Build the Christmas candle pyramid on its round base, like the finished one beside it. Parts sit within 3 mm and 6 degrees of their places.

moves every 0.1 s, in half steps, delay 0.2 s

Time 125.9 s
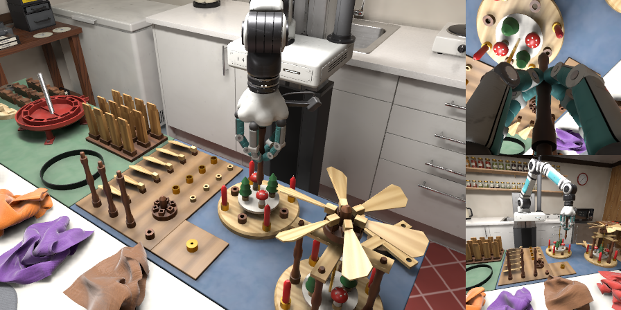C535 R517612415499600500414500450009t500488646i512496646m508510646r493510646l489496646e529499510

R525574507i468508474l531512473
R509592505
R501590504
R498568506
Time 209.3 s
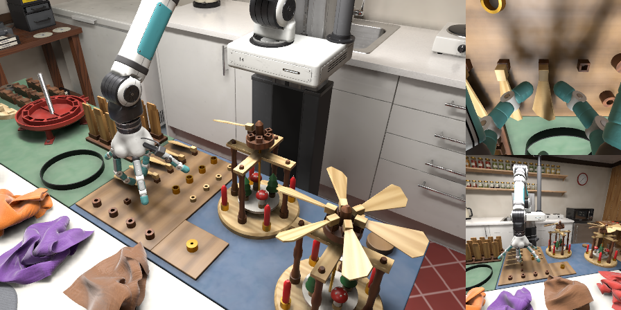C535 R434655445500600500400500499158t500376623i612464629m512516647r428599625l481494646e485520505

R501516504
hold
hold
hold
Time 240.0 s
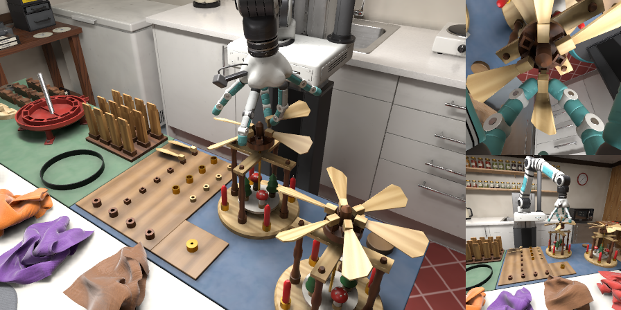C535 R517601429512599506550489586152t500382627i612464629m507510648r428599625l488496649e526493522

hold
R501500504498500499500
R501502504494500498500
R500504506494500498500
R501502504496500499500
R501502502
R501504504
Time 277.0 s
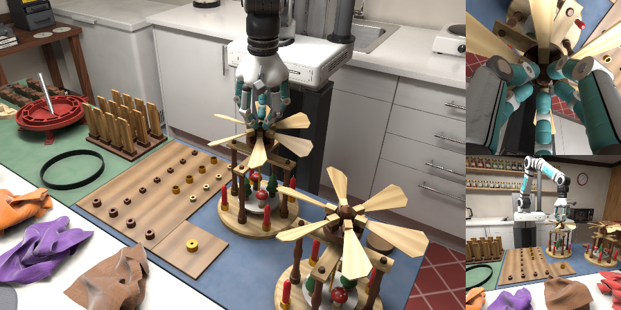C535 R512602427500600500452500588025t500480647i519494647m512517646r488516647l481494646e527492523

R502504509
hold
R500502508
R500502506
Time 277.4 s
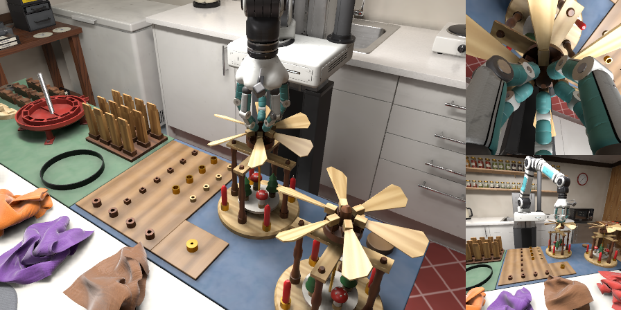C535 R512603427500600500452500588025t500480647i519494647m512517646r488516646l481494646e527492522

hold
hold
Rt500500499
hold
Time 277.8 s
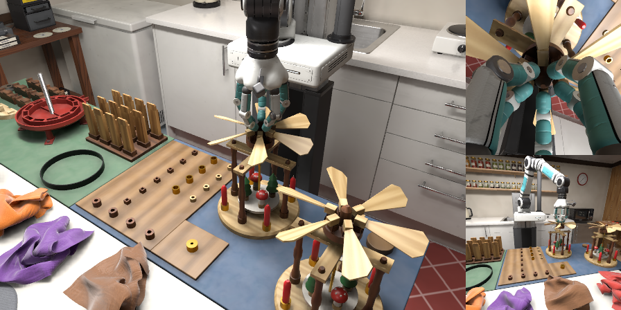C535 R512603427500600500452500588025t500480647i519494647m512516646r488516646l481494646e527492523

R501494504
R501484504
R501470504
R501462504
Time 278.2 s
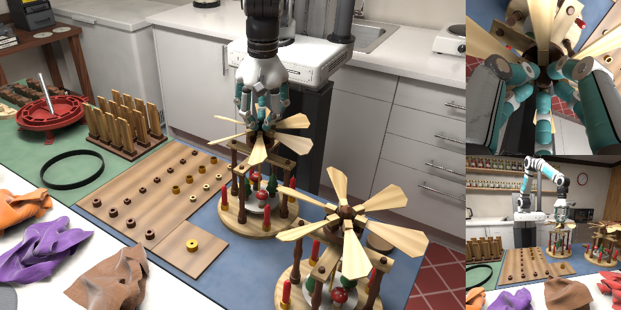C535 R512601427500600500452500588025t500480646i519494646m512516646r488516646l481494646e527492523

R501462502t500500501
R501470502
R501482504
hold
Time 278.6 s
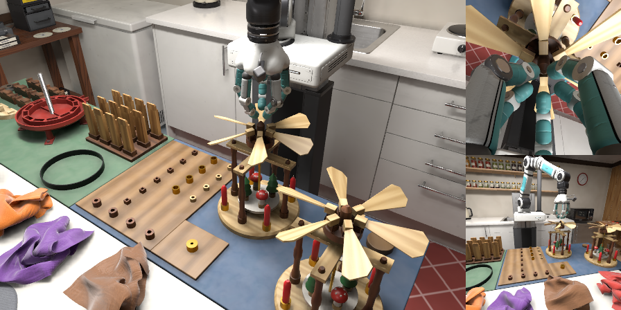C535 R512594427500600500452500588025t500480647i519494646m512516646r488516646l481494646e528491526

hold
hold
R502492509t500498500i502499500m501502500r499502500l498499500
R502480515t500494500i505498500m503505500r497505500l495498500
R504466524t500491500i509497500m505507500r495507500l491497500
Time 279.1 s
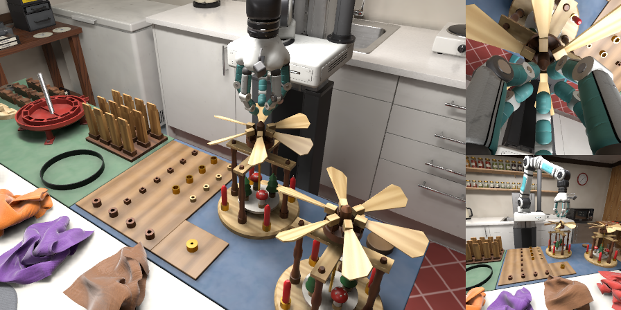C535 R512592428500600500452500588025t500479647i520493646m512517646r488517646l480493646e528490527

R506454531t500489499i510497500m506509500r493509500l490497500
R507448533t500489499i511497500m507509500r493509500l489497500
R509446534t500489500i511497500m507510500r493510500l489497500
R507448533t500489500i512496500m507510500r493510500l488496500
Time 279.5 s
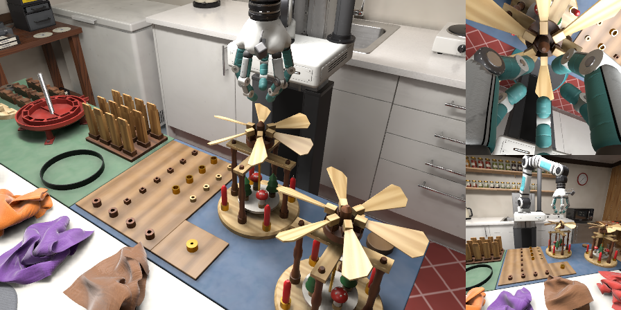C535 R513583433500600500452500588048t500467646i530490646m519526646r481526646l470490646e529488535

R507452533t500489500i512496500m507510500r493510500l488496500
R505464526t500489500i511496500m507509500r493509500l489496500
R503476518t500489500i511496500m507509500r493509500l489496500
R501488511t500489500i511496500m507509500r493509500l489496500
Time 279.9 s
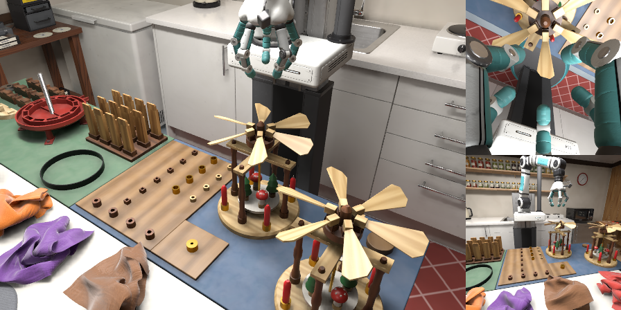C535 R514573439500600500452500588076t500453646i544486646m527537646r473537646l456486646e530486543

Rt500489500i511497500m507510500r493510500l489497500
R501500504t500489500i511497500m507510500r493510500l489497500
Rt500489500i511497500m507510500r493510500l489497500
Rt500489500i511496500m507509500r493509500l489496500
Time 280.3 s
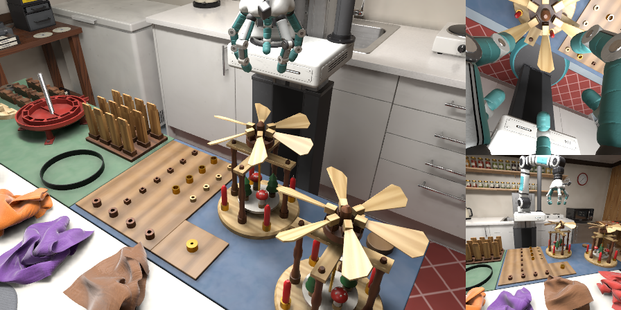C535 R514572440500600500452500588104t500439646i557482647m535548647r465548647l443482647e530486544

R501500504499500502500t500489500i511496500m507509500r493509500l489496500
Rt500489500i511496500m507509500r493509500l489496500
Rt500489500i511496500m507509500r493509500l489496500
Rt500488500i511497500m506509500r493509500l489497500
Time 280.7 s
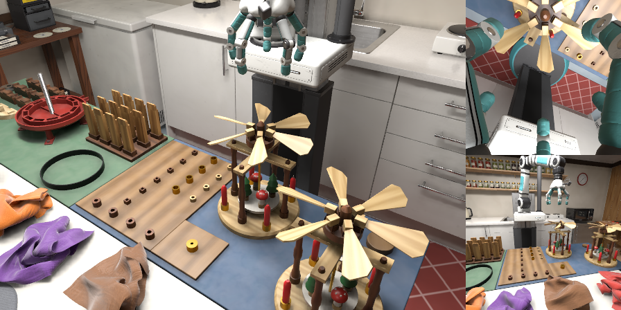C535 R514572440499600500452500588133t500425647i570477647m544560647r456560647l430477647e530486544

Rt500489500i511497500m506509500r494509500l489497500
Ri508498500m505507500r495507500l492498500
hold
hold
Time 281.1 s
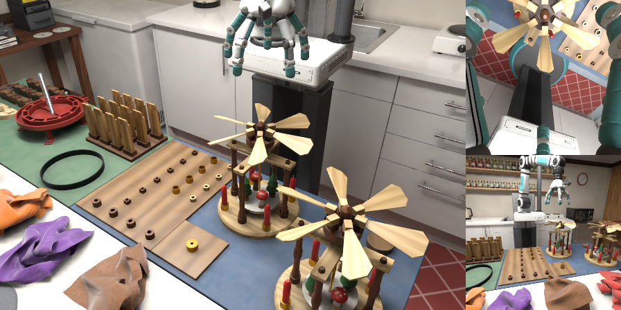C535 R514572440499600500452500588158t500411647i584473647m552572647r448572647l416473647e530486544

hold
hold
hold
hold
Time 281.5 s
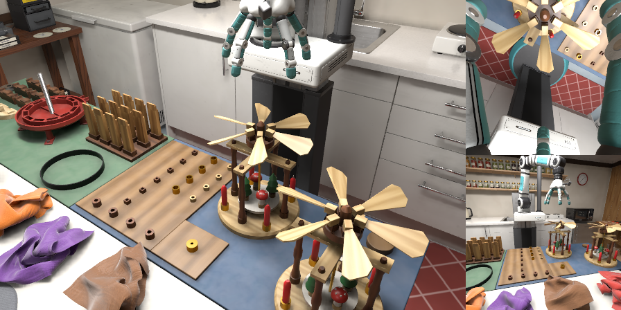C535 R514572440499600500452500588158t500410647i586472647m553573647r447573647l414472647e530486544

hold
hold
hold
hold
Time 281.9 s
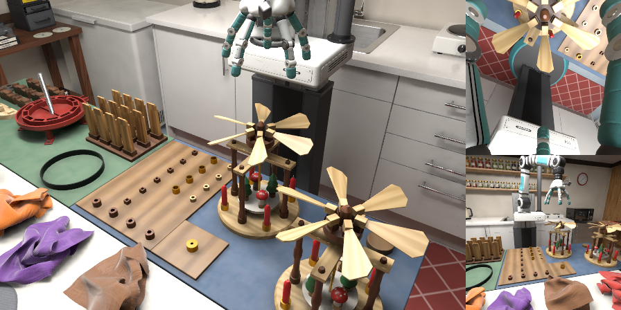C535 R514572440499600500452500588158t500410647i586472647m553573647r447573647l414472647e530486544

done
